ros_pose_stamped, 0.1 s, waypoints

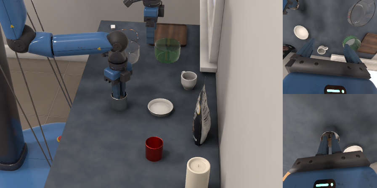R 431 -169 825, 0 0 -100, 61 79 0, 15. L 533 17 977, 0 0 -100, 0 100 0, 94. Camera 650 -1522 1882, -8 79 -61, 100 10 0
right_pose: {position: {x: 0.4312, y: -0.1688, z: 0.8247}, orientation: {x: -0.325, y: -0.946, z: 0.000, w: 0.002}}
right_gripper: {position: 0.0151}
left_pose: {position: {x: 0.5331, y: 0.0173, z: 0.9773}, orientation: {x: 0.000, y: -1.000, z: 0.000, w: 0.000}}
left_gripper: {position: 0.0940}

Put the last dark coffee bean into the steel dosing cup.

right_pose: {position: {x: 0.4448, y: -0.1787, z: 0.8894}, orientation: {x: -0.326, y: -0.945, z: 0.001, w: 0.001}}
right_gripper: {position: 0.0551}
left_pose: {position: {x: 0.5328, y: 0.0174, z: 0.9774}, orientation: {x: 0.000, y: -1.000, z: 0.000, w: 0.000}}
